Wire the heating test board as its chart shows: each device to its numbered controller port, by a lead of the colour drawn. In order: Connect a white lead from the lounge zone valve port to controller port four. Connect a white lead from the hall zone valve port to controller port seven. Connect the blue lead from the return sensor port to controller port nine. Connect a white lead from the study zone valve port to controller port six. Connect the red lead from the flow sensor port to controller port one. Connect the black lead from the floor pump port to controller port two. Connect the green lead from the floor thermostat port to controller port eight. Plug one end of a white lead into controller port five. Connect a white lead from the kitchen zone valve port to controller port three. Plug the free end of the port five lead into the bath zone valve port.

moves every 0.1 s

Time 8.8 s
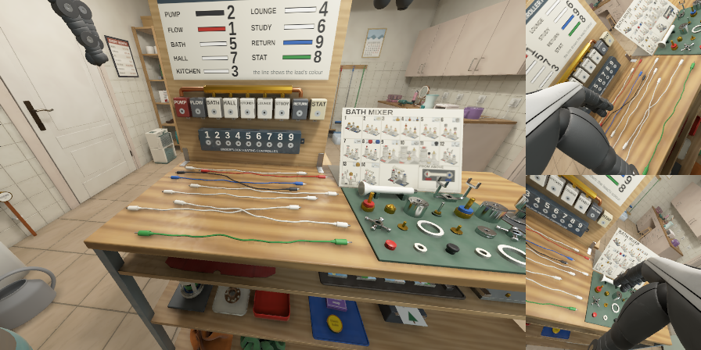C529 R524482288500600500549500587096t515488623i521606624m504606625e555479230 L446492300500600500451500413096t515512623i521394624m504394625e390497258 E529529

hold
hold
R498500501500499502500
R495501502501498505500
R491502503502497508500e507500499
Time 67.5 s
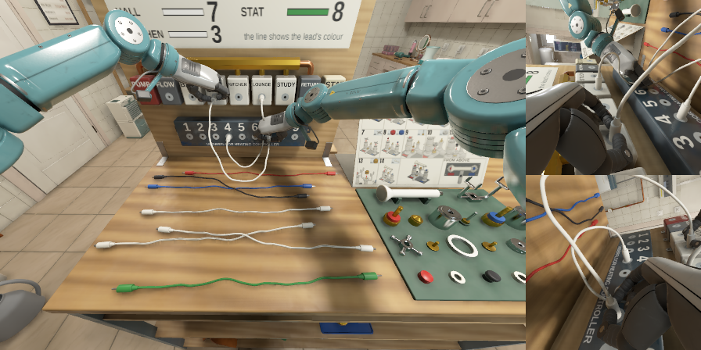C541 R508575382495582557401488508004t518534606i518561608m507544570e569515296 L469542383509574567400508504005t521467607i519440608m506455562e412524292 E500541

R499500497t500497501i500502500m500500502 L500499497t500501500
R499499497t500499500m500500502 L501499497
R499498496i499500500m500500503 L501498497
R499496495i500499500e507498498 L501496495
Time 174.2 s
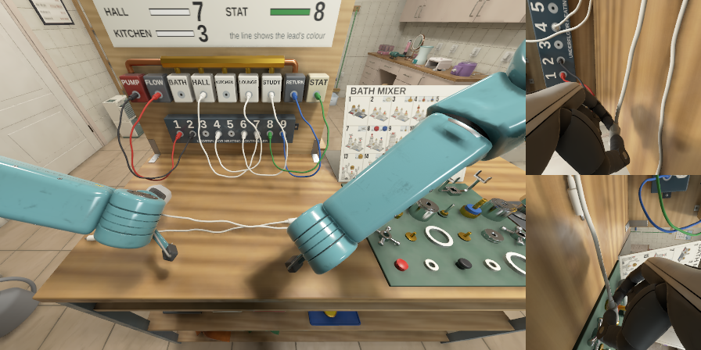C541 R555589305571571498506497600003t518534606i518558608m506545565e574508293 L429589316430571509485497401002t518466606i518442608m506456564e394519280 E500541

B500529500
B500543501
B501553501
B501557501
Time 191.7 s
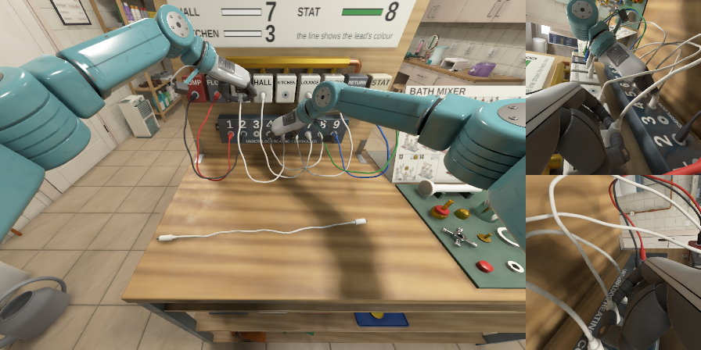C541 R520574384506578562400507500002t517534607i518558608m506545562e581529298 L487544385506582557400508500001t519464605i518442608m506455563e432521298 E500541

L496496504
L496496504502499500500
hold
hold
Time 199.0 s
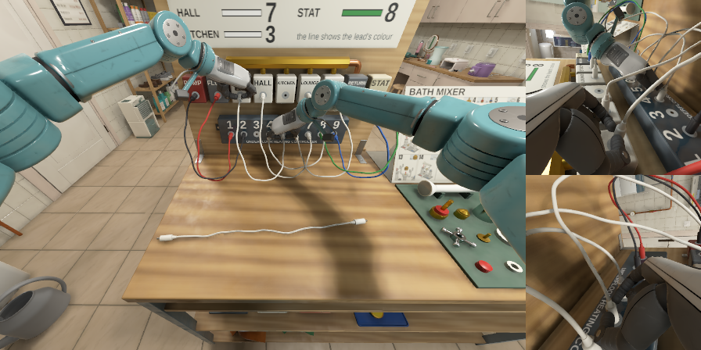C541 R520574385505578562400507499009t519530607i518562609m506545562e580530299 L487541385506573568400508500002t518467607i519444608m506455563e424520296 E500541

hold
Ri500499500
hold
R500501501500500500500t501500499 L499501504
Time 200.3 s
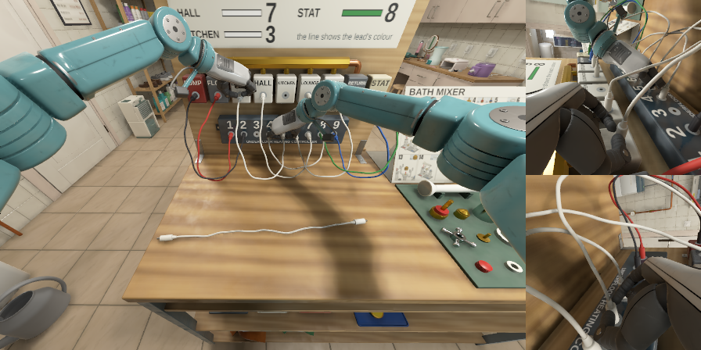C541 R520574385506578562400508500007t519531606i518561608m506545562e580530299 L487540386506573568400508501002t520466607i519444607m506455563e426520297 E500541

Rt500501501 L498503511
Rt499501500i500501500m500499504 L499504508t501482489i503514492
Rt499501500i500502500 Li503514492
Lt498503503i499498504m500502512
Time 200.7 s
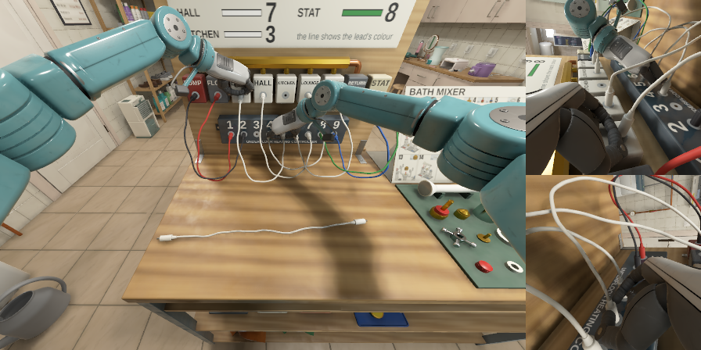C541 R520574385506578562400507500006t519532606i518562608m506544565e580530299 L487540388506573568400508500000t519459604i520450604m506455563e428521297 E500541

Lt498498503i499499504
Ri500501501
hold
Lt500497498i500501500m500499500
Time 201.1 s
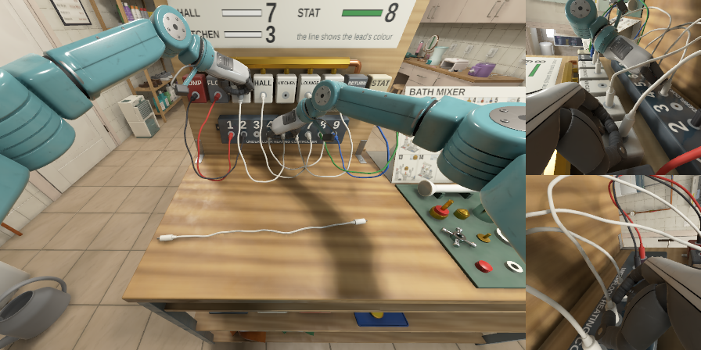C541 R520574385505578562400507500006t518532606i518562608m506544566e580530299 L487539388506573568400508500000t518460607i519449607m507457574e428521297 E500541

Ri499501501 Lm500499498
Lt501496497i501503499
Lm500500498
Lt500495497m500500498
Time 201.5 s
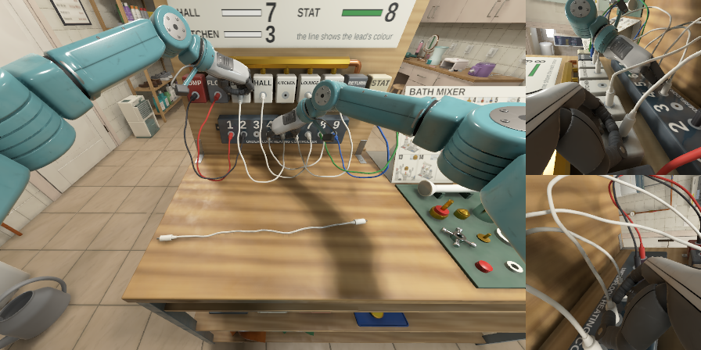C541 R520574385505578562400507499006t518532606i518562609m506544566e580530299 L487539388506573568400508500000t518461606i520449606m507456572e428521297 E500541

Ri500501500 Lt500494497i500504499
Lm500500498
Lt501493497i501505498
Ri500501500 Li501505498
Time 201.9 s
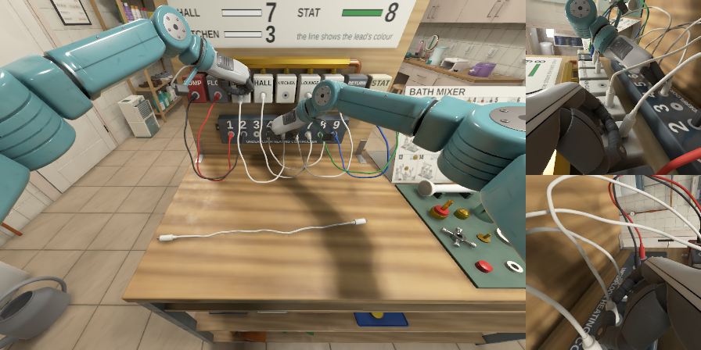C541 R520574385505578562400507499006t518532606i518562608m506544566e580530299 L487539388506573568400508500000t518460606i521449607m507456570e428521297 E500541

Lt501492496i501506497m500500499
hold
Lt501492496i500507497m500500499
Lt501492495i500507496
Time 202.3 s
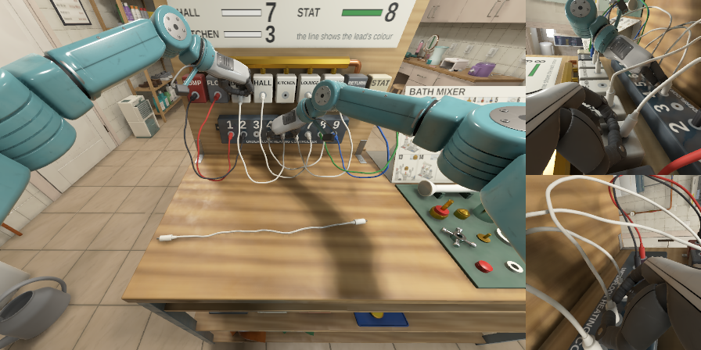C541 R520574385505578562400507499006t518532606i518562608m506544566e580530298 L487539388506573568400508500000t518459606i521450607m507456569e428521297 E500541

Lt501491495i499508496m500500499
Li500508495
Lt502490494i502509494m500500499
Lt502489494i501510494
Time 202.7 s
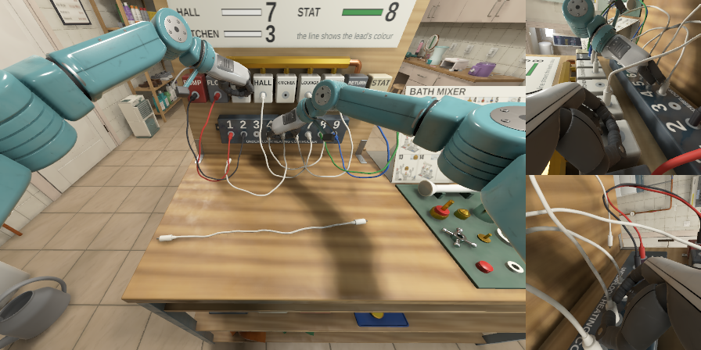C541 R520574385505578562400507499006t518532606i518562608m506544566e580530298 L487541388506573568400508500000t517459606i520450607m507456568e428521297 E500541

Lt502491495i501508495m500500497
Lt501496498i501503498
Lt500499499i500500499m500500497
Lm500499499
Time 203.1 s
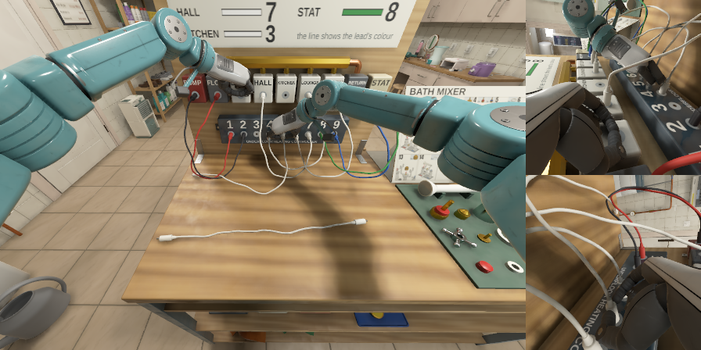C541 R520574385505578562400507499006t518532606i518562608m506544566e580530298 L487541388506573568400508500000t517460606i520449607m507456565e428521297 E500541

Ri499502500 Lt500499499m500500501
Li500501500m500500502
Lt501499499
Lm500500502
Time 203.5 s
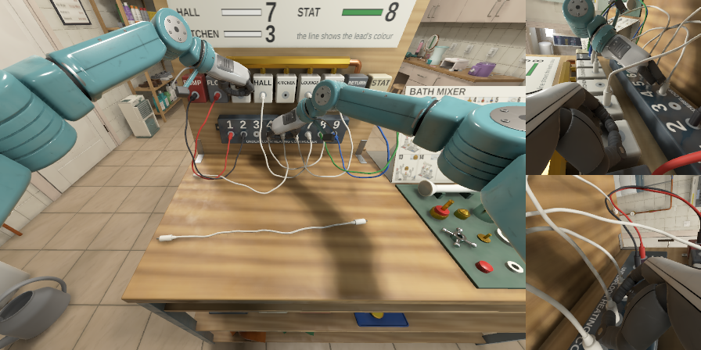C541 R520574385505578562400507499006t518532606i518562608m506544566e580530298 L487541388506573568400508500000t517460606i519448607m507456566e428521297 E500541

hold
hold
hold
L500500500t500501500i500499500m500500501
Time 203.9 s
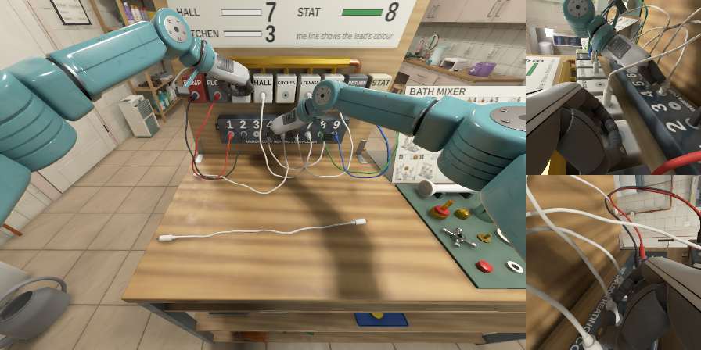C541 R520574385505578562400507499006t518532606i518563608m506544566e580530298 L487541388506573568400508500000t518461606i519448607m507456568e428521297 E500541

Ri499501501 Lt500506500i499492500m500500502
Lt500512501i499486500m499499504
Lt500512500i498486500
Lt500508500m500500502
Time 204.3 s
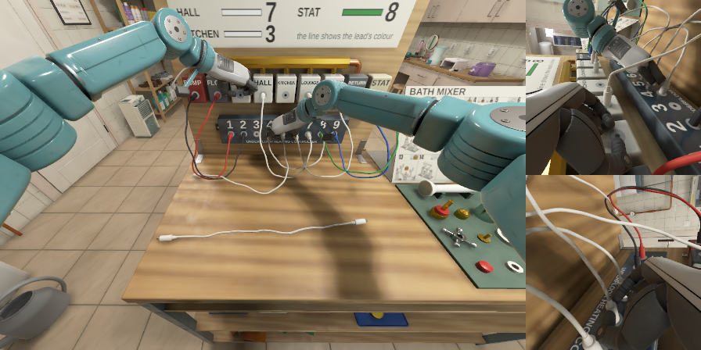C541 R520574385505578562400507499006t518532606i518562608m506544566e580530298 L487541388506573568400508500012t517472606i518435607m506455571e428521297 E500541

Lt500503500m500501503
hold
Li500501500
L500500499t500499500
L500500498
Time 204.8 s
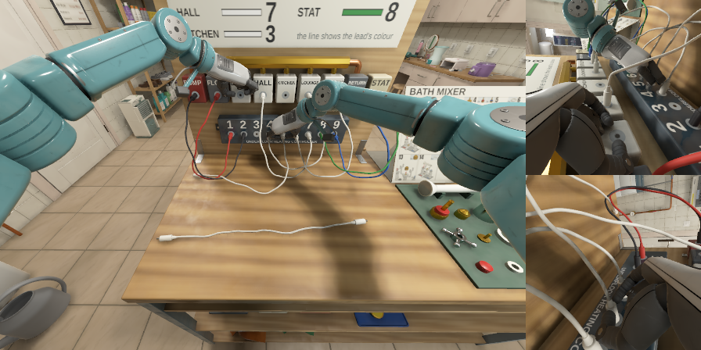C541 R520574385505578562400507499006t518532606i518562608m506544566e580530298 L487541388506573568400508500013t518473607i517433607m506457574e428521297 E500541

L499500498
L499500498
R500500500 L500500498
Ri499500500 L500500498
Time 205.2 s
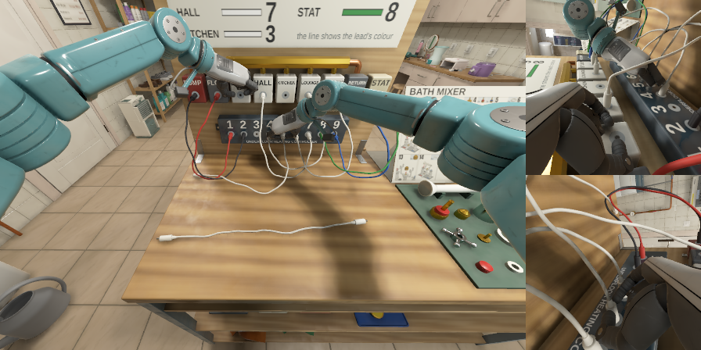C541 R520574385505578562400507499006t518532606i518563608m506544566e580530298 L487540387506573568400508500012t518472606i517434607m506457574e426521297 E500541

R500499499 L500500497
R500496497 L500498494
R501491493i500500499e506488497 L499495490
R501486489t500499500i500501500m500500501 L498493485500499500500
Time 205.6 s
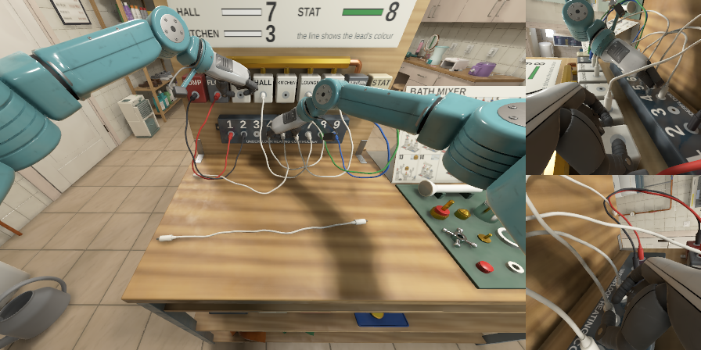C541 R520573384505578562400508499006t518532606i518562608m506544566e581528297 L486539385506573568400508500012t518472606i517434607m506457574e423520295 E500541

R502479480500502500500t499493500i499506500m500500504 L493491474500496500500e471483485
R504473470500503500500t498488501i498512500m500500506 L487491463500492500500
R506466462500504500500t498488500i499511499m500500506 L482491453500490500500
R506464458499505500500m500500504 L481493448499489499500
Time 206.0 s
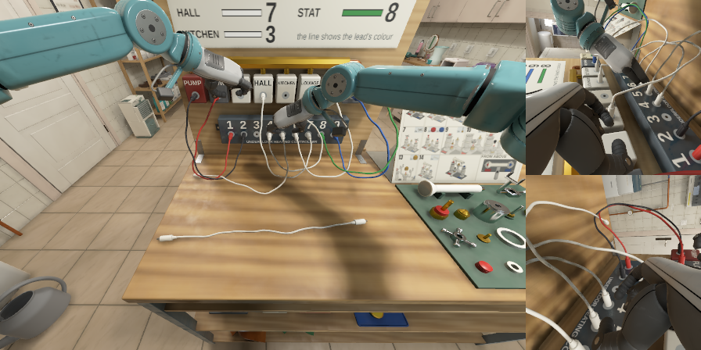C541 R522562373508578563400507503021t517522607i517572608m506543571e590516292 L481536371499572569401507490012t518472606i517434607m506457574e409512287 E500541

R506466458499506500500m500500503 L479494449499489499500e465476463
R505469458499507500500i500501500e517463471 L478496450498489500500
R505479460498510502500e512467473 L476502455497490501500
R504491463497514503500e506470475 L474509462497492502500
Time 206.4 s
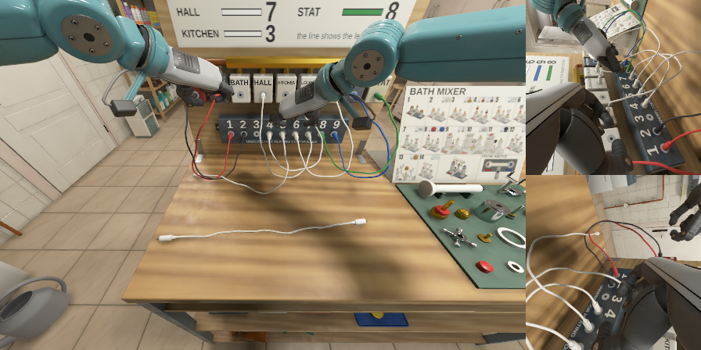C541 R524549355513578561401506514025t516519606i516575607m506543574e597501280 L472534350489573567403508475012t518472606i517434607m506457574e395504272 E500541

R504501465497517504500e506480480 L472515468496493503500
R504504466497519505500e509491486 L470517471496494503500
R504505466497520506500e510500493 L471517471496494502500
R504506467497520506500 L472517471496494502500
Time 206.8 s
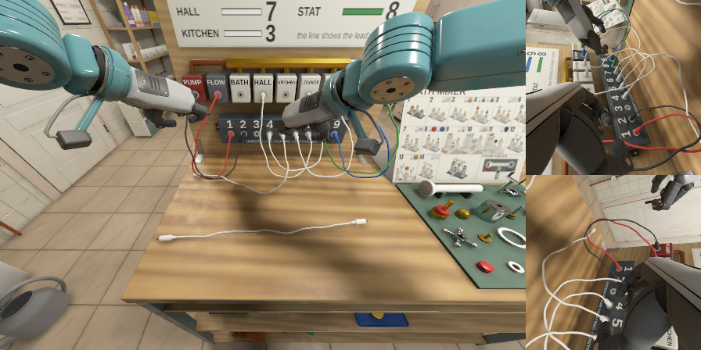C541 R526550340523581553408501539026t516519606i516575607m506543574e601496274 L459541337480576562406504466012t518472606i517434607m506457574e385507261 E500541

R502508472497520505500 L474517476496494502500
R501511479496519505500 L477516481496495501500
R501514485494519505500 L481515487497495500500
R501517489493519505500 L485515490498495500500
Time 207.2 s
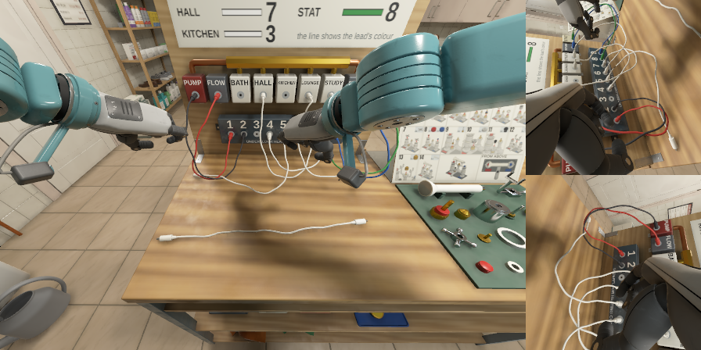C541 R528555330530586541422497562026t516519606i516575607m506543574e599494274 L449548329475578557409501459012t518472606i517434607m506457574e378513254 E500541

R501518490494519506500 L486515491498495500500
R500518490494518506500 L486515492498495499500e492515492
R500518490494518506500e488499506 L485514492498495499500e491517492
R500517491495518506500 L485514492498495499500
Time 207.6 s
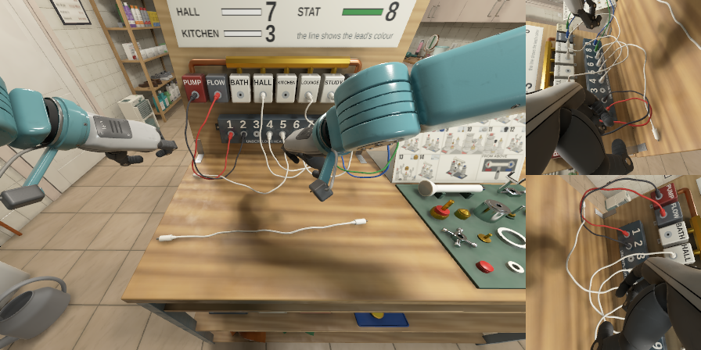C541 R528562325531592525441497581026t516519606i516575607m506543574e595494277 L443554325472580553412501452012t518472606i517434607m506457574e374519250 E500541

R500514493496515506500 L488512493499496500500
R500510494498510504500 L492508495499497500500
R501506497499506502500 L496504497
L498502499
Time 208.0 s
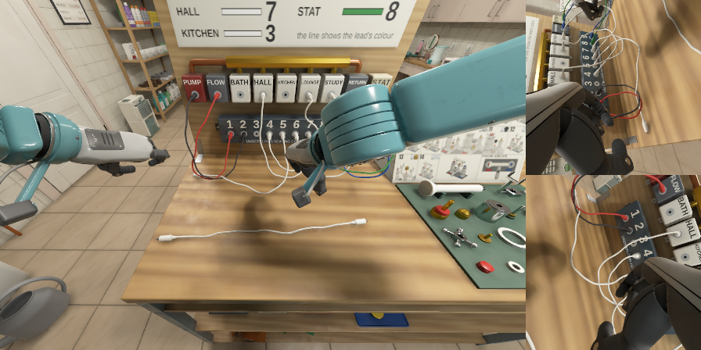C541 R528567323529594517456497590026t516519606i516575607m506543574e592495279 L439557322470581551414500449012t518472606i517434607m506457574e372523247 E500541

R500500500 L499501500500499500500
L500500500
hold
R498501501499501501500t500503500i500497500
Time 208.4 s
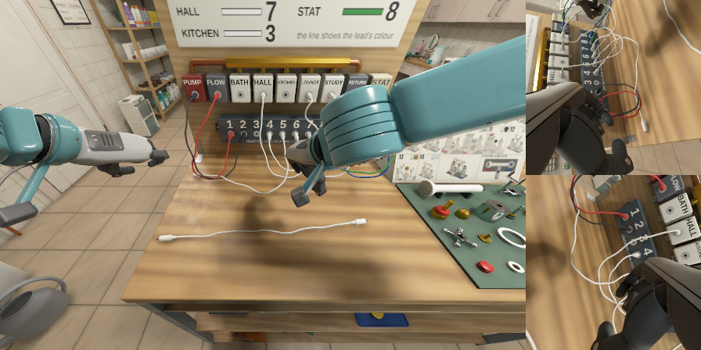C541 R528567323529594517456497590026t516519606i516575607m506543574e592495279 L439558322469581551415500448012t518472606i517434607m506457574e372523247 E500541

R491503503499505503500t500502500i500498500m500500499
R483506505498510504500t499500500i500499500m500501500
R476509508498514506500t500499500i500499500m500500501
R472511510498517508500t500502500i500497500m500500499e466505516
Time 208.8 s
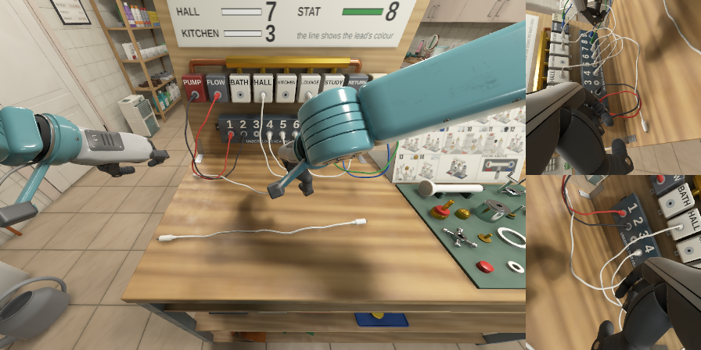C541 R523569324526596512465498594023t516520606i517573607m506544574e585496283 L439557322469581551415500448012t518472606i517434607m506457574e372523247 E500541

R471511510498518509500t501502500i500499500m500499500e465506514
R471511510498518508500t500501500i500499500m500500499
R471512511499518508500t500501500i500501500m500500501
R471514513500518508500
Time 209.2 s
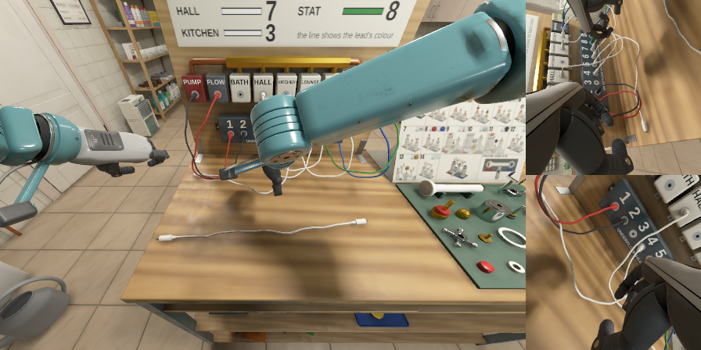C541 R509574328515599503494498600021t516521606i517571607m506543574e570499289 L439557322469581551415500448012t518472606i517434607m506457574e373523247 E500541

R472522519501519507500
R474529526501518506500
R478534528501515504500e468536515
R484534524501511502500e478542514
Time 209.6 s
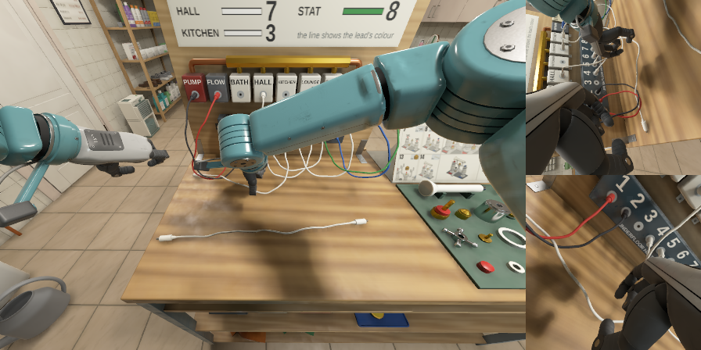C541 R498585338507600500520498598021t516522606i517572607m506543574e556511294 L439557322469581551415500448012t518472606i517434607m506457574e373523247 E500541

R491531515501506501500e491541512
R497526507e498533509
R500521503e503528507
R500517501t501504500i500496500e504523505
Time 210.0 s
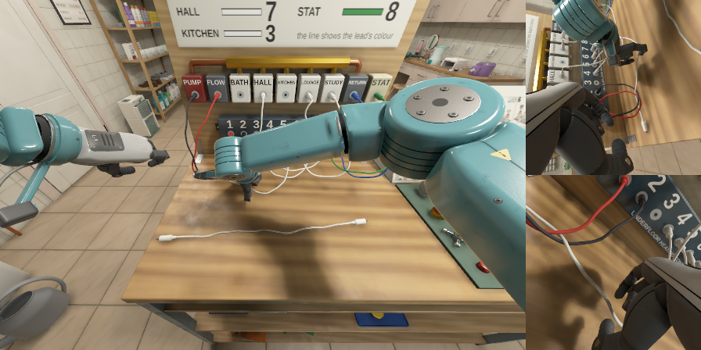C541 R495596342507600500525498597021t516522606i517572607m506543574e553526299 L439557322469581551415500448012t518472606i517434607m506457574e373523247 E500541

R500514500t501505500i500495500e503518503
R500510500e501513502
Ri500495500
R501502500i500495500
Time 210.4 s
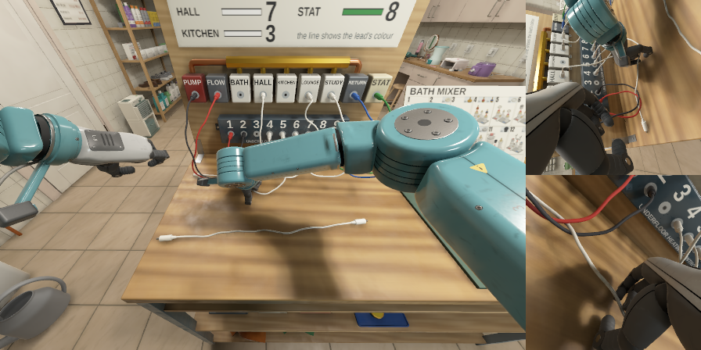C541 R496601342507600500525498597013t517527606i517567607m506543574e554531300 L439558322469581551415500448012t518472606i517434607m506457574e373523247 E500541

Rt500501500
R500500500t500502500i500495500
Rt500503500i500495500
Rt500504500
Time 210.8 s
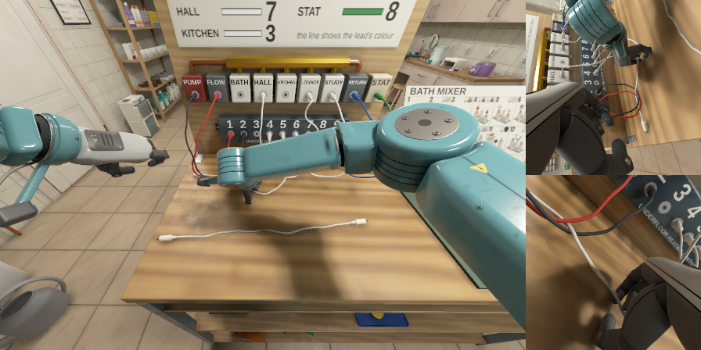C541 R496601342507600501525498597008t517529606i518561608m506543574e554531300 L439557322469581551415500448012t518472606i517434607m506457574e373523247 E500541

Rt501504500i501495500
Ri501495500
Rt500503500i500495500
Rt500503500i501495500
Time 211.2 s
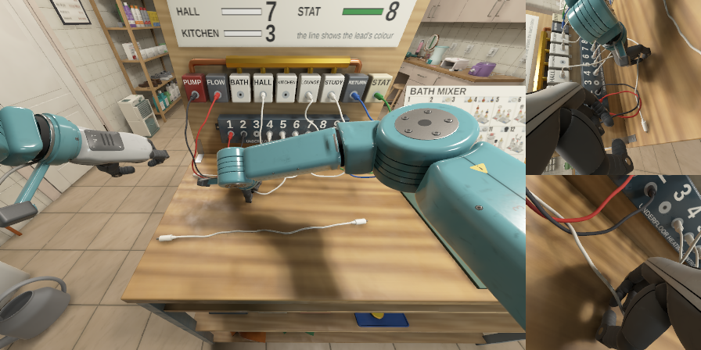C541 R496601342507600501525498597001t518533607i519556608m506543574e554531300 L439557322469581551415500448012t518472606i517434607m506457574e373523247 E500541

Rt500503500i501495500
Rt500504500i501495500
Rt500504500i500495499
Rt500504500i500496499
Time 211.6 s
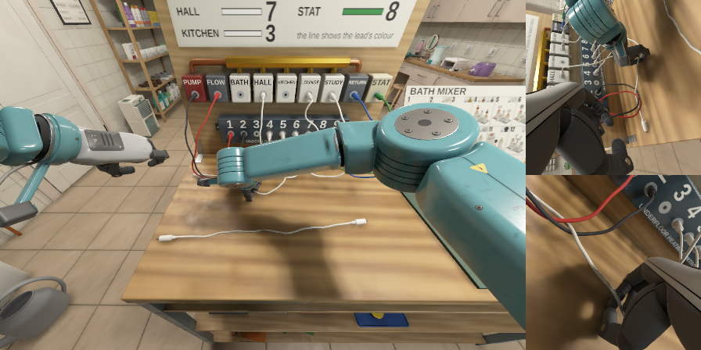C541 R496601342507600501525498597000t518537607i520550608m506543574e554531300 L439557322469581551415500448012t518472606i517434607m506457574e373523247 E500541

Rt500504500
Rt500505499
Rt500506499
R500498495t500506499
R501496489500500498500t500506499e503505501
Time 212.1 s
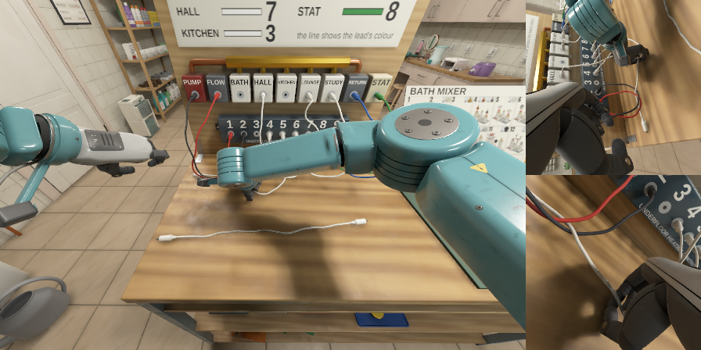C541 R496601341507600500525498597000t517540608i519550609m506543574e554531300 L439557322469581551415500448012t518472606i517434607m506457574e373523247 E500541

R502492482499500496500t501507499e502505501
R502490475498500494500t501502498i501498498e499496499
R503491471498500493500t501505496i501495496m500500499
R504494471499499493500t501507495i501493495m500500497
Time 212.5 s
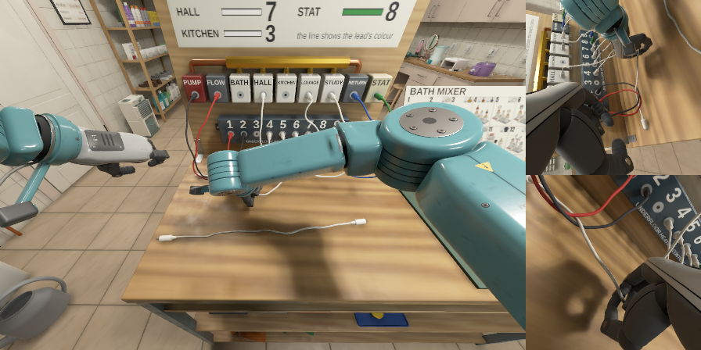C541 R497597332514599499525498597000t517541608i519551609m506544574e554531300 L439558322469581551415501448012t518472606i517434607m506457574e373523247 E500541

R506497472498498493500t501508495i501492495e499506501
R506498472498498493500m500500497e499511501
R506499473498498493500m500500497e499514501
R505498474498497493500m500500497e498514501
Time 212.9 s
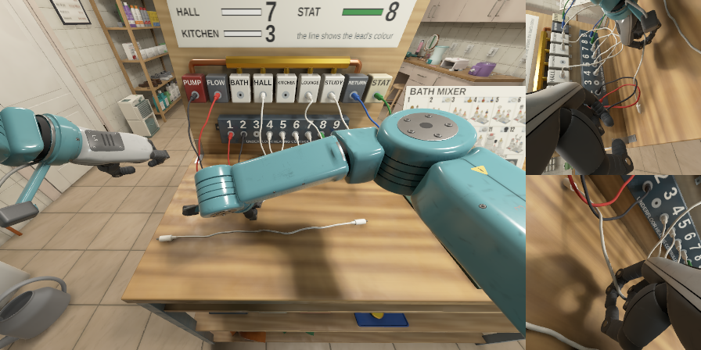C541 R500596320523597498522497598000t517541607i523549608m506544571e554534300 L439558322469581551415500448012t518472606i517434607m506457574e373523247 E500541

R505499478498498494500i497495496m500500497e498516501
R505500482499498495500m500500497e498512500
R505500484500499496500m500500497
R504500484500499497500i498494496m500500497
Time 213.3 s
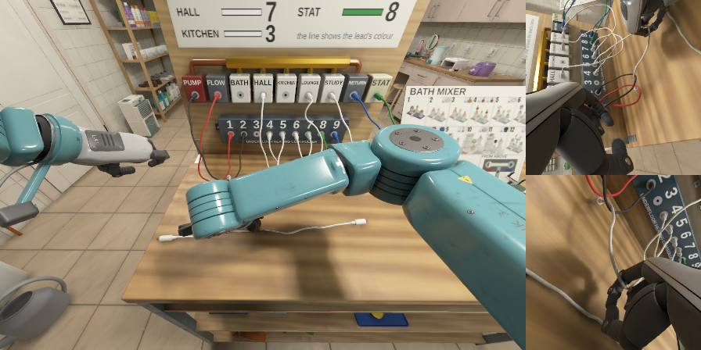C541 R502596312530595497519497598000t517542607i522550608m506544567e554538300 L439558322469581551415500448012t518472606i517434607m506457574e372523247 E500541

R504501485499498497500m500500497
R504501485499498497500m500500497
R505500485499499497500m500501498e497494500
R504500484499499497500i499493496m500501498e494489499
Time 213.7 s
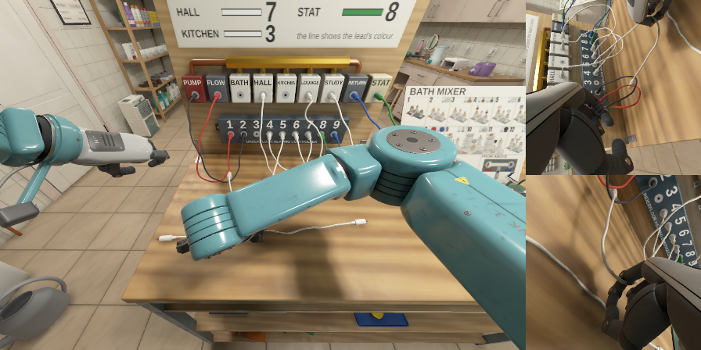C541 R504596306534594497516497599000t517542607i522550608m506544564e553538300 L439558322469581551415500448012t518472606i517434607m506457574e372523247 E500541

R504500487500499497500m500501499e495490499
R503500489500499498500e496494499
R502500493500499498500
hold
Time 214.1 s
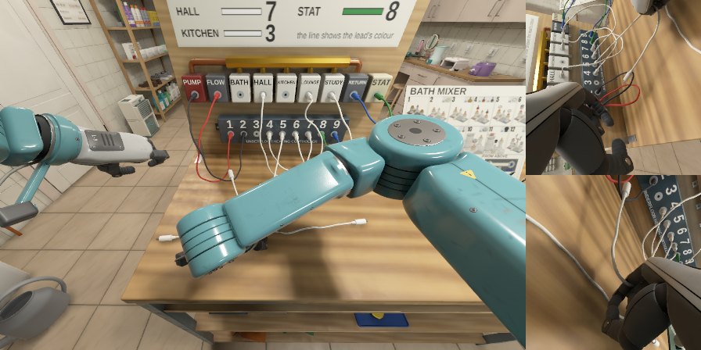C541 R506595302537593497515497599000t516542607i519551608m507545563e552535299 L439558322469581551415500448012t518472606i517434607m506457574e372523247 E500541

hold
hold
hold
hold
